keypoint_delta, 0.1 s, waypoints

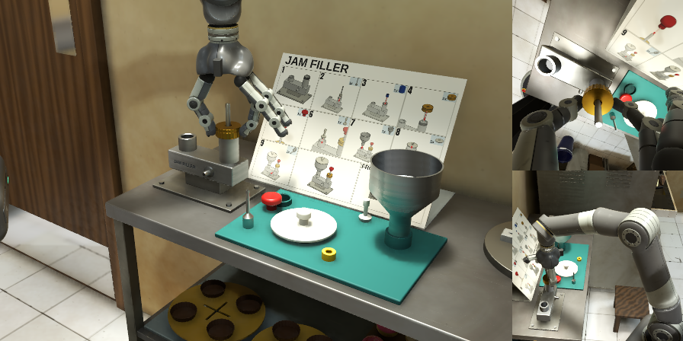R -61 399 1100, 2 100 -1, 99 -2 -17, 45, tips 0 -35 175, 30 117 164, 0 33 177, -30 116 164. Base. Camera 562, 0 41 91, 100 1 0

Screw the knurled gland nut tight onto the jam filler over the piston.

R502499502516500509481501489t500528490i500492506m500462485r500492505 B500500499
